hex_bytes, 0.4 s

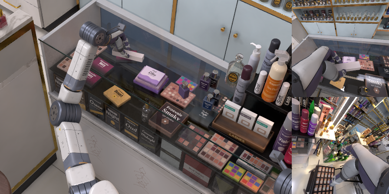R 460 1100 560, 0 100 0, 94 0 33, 96, tips 15 -12 123, 21 106 124, 4 106 125, -13 107 122, -28 104 102. L -24 1262 1299, 49 86 -9, -11 -4 -99, 11, tips 15 -28 124, 16 -62 125, 7 -45 63, -10 -43 56, -22 -42 51. Base. Camera 1350, 3 76 65, 100 -4 0

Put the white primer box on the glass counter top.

80080080080080080000080080080080080080080080080080080080080080080048451D72384880B764FFF800800800800800800800800800800800800800800800800800800
